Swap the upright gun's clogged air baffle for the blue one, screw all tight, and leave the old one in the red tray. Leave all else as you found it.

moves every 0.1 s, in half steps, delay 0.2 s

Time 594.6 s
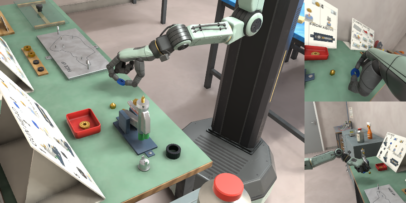C537 R480675509465592480408471528013t523533629i524578631m508554576r487551568e598637567

R524448440482490528500
R527446429482490525500
R526450422485488516500
R526454419493486507500
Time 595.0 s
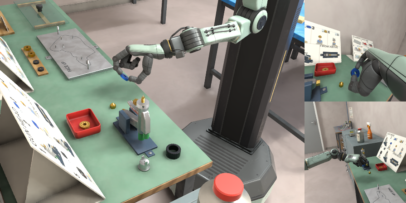C537 R484663498448578466415455527013t523534629i524578631m508554576r487551568e603637572

R526454416500486500500
R525456412506488492500
R522458412512488484500
R522462415518488478500
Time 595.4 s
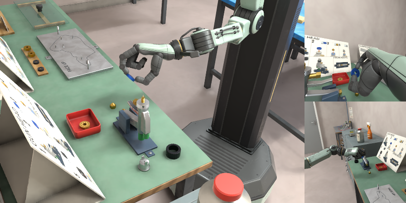C537 R490652480446572457416450522013t523534629i524578631m508554576r487551568e599637569

R520468422522488477500
R517472430525490474500
R512478443525492474500
R511484452525492474500
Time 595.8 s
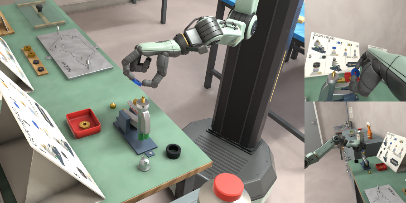C537 R495645461460584463409460509013t523534629i524578631m508554576r487551568e589636554

R507492461525492474500
R504494466527492476500
R503498473525492477500
R501502480522494480500
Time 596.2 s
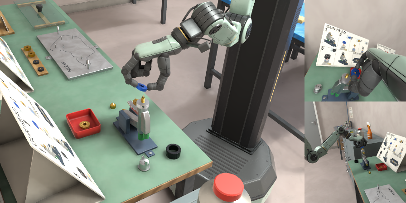C537 R498642451479595478402478498013t523534629i524578631m508554576r487551568e579631535

R501506489519496482500
R500506494515496487500
R497508497510498493500
R499508499507500496500
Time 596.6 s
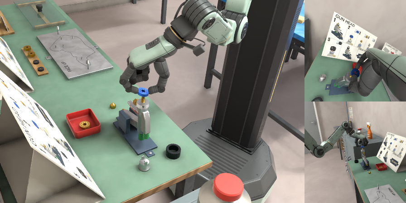C537 R500643447496600495401495491013t523534629i524578631m508554576r487551568e571625523

R501504499
hold
hold
hold
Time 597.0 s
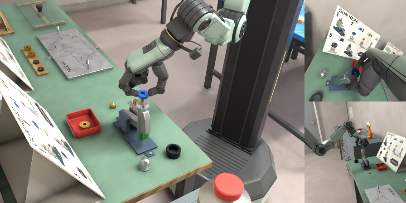C537 R499644446500600501401500490013t523534629i524578631m508554576r487551568e569623521

R497502500499500493500
R496504498501500480500
R496506498502500479500
R497506500501500489500
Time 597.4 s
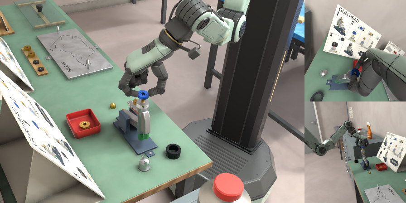C537 R500645446504600500401504490013t523534629i524578631m508554576r487551568e569623521

R500508500
R501510501
R500512500
R499510499
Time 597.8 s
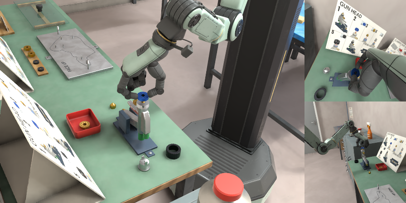C537 R500646446512599501401512490013t523534629i524578631m508554576r487551568e565621519

R500510500
R500510500
R500508500
R500508500
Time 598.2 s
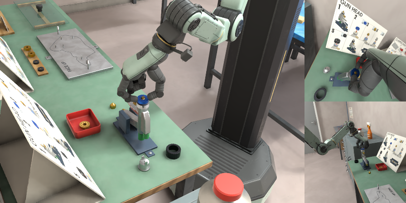C537 R500649446512599501401512490013t523534629i524578631m508554576r487551568e566621519

R500508500
hold
hold
R500500500
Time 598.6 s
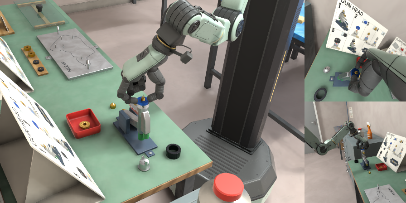C537 R500650446512599501401512490013t523534629i524578631m508554576r487551568e566622520

hold
hold
Rt501506498i501493497
Rt500504499i500495498
R500504500t500501500i500499500
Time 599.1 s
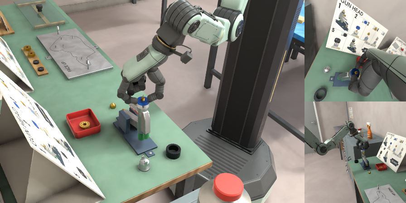C537 R500650446512599501401512490013t523534629i524578631m508554576r487551568e566622520

R500504500501498499500t500499500i500501500
hold
Rt500498500i500501500
Rt500498500i500502500
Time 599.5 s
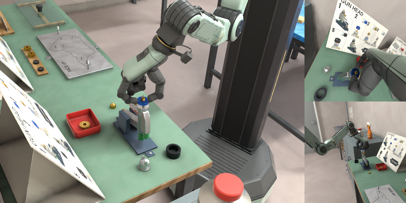C537 R500650446512599501401512489014t523533629i523578631m508554576r487551568e566621520

Rt500495501i500505500
Rt500494500i499509500m500499505r500498505
R500496500500502503500t500496500i499506500m500498509r500499506
R500488500498502507500i499502500m500498509r500499506
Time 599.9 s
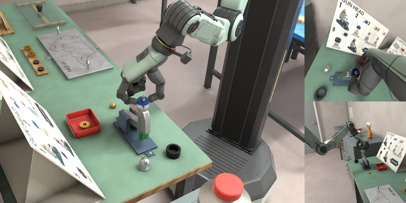C537 R500650446512599502401512489018t523530629i523581631m508554576r487551568e566621520

R503478500497500511500m500500507r500499506
R504474502495498515500m500501505r500499506
R503476503489498518500r500499504
R501482507484498520500
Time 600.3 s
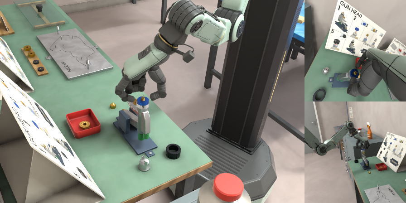C537 R500648446507600500401507490024t523526629i522586630m508552586r487549575e567622520

R499486511479496525500
R498490518478494526500
R495494524476494524500
R489496529475494526500
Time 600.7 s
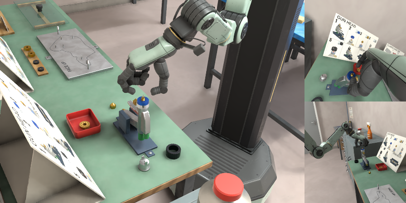C537 R499643447491599489401490488024t523526629i522586630m508553589r487548579e574627528

R484500536476494527500
R478504544476494527500
R475508550477494529500
R469512561480494532500
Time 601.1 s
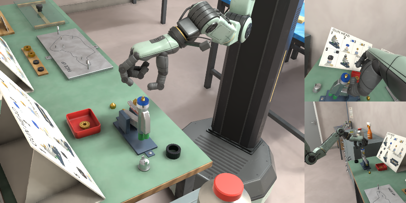C537 R496642453473592472406468486024t523526629i522586630m508553589r487548579e582634544

R464518571484492530500
R458526579489492529500
R455536582495494524500
R455548579505494517500
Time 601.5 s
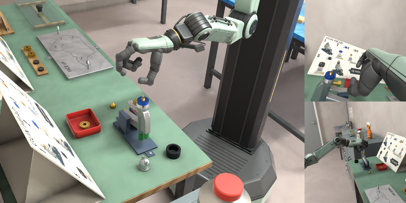C537 R489643465456579457416447487024t523526629i522586630m508553589r487548579e592637561

R457554569512494510500
R464558552518494499500
R471560540522496491500
R477558529523496487500
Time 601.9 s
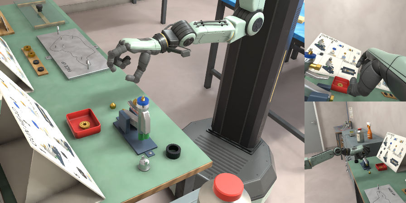C537 R479652482448574456425436481024t523526629i522586630m508553589r487548579e599637567

R484558520528494483500
R488550511528494477500
R491540502527494476500
R492530500525494474500
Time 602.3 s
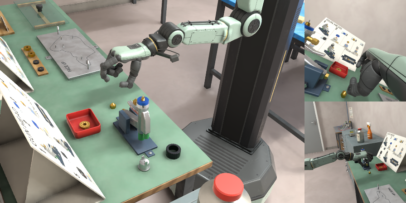C537 R475666489458585469421449467024t523526629i522586630m508553589r487548579e595637565

R494526500524494473500
R494518500522494474500
R494514497521494475500
R494508497517494477500
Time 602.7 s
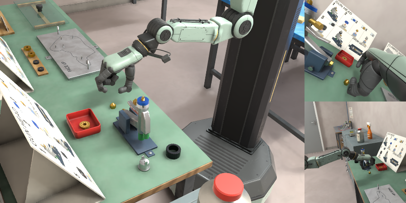C537 R474675490477596484415473455024t523526629i522586630m508553589r487548579e585636559

R497504497512496481500
R499502499509498486500
R499502499509498489500
hold
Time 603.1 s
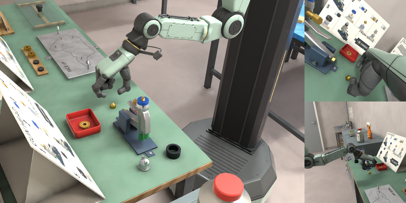C537 R474677490495600496414493449024t523526629i522586630m508553589r487548579e575634553

hold
hold
R501510501500498500500t499502500i500499500
R501520501500496500500t500503500
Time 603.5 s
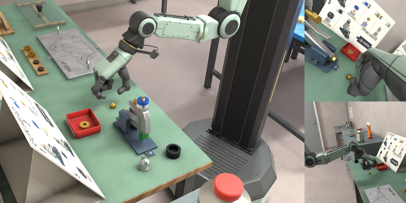C537 R474678490500600500414500448024t523526629i522586630m508553589r487548579e572633552

R500532500499496499500t500503499i500497499m500500499
R500538500t500501500i500499500m500500501
R501538501500498500500t500499500
R503536500t500501499i500498499m500500499r500500499
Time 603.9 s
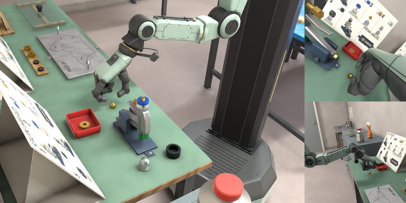C537 R474682490500600500416500446021t522528629i522585630m508553589r487548579e572633552

R501526499t500501500i500499500m500500499r500500501
R500516500r500500501
R500508500t500503500i500497500m500500499r500500499
Rt500500499i500499500m500500501r500500499
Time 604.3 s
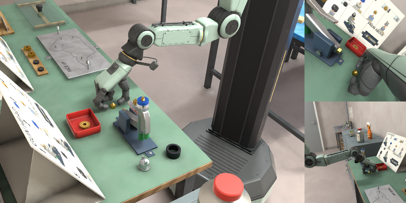C537 R474689491500600500416500446019t522529628i523583630m508553589r487548579e572633552

R500502500t500503499i500498500m500500499r500500499
Rt500500501i500501501m500500501r500500501
Rt500500501i500499501
Rt500503501i501496501
Rt500505500i500496501
Ri500495501
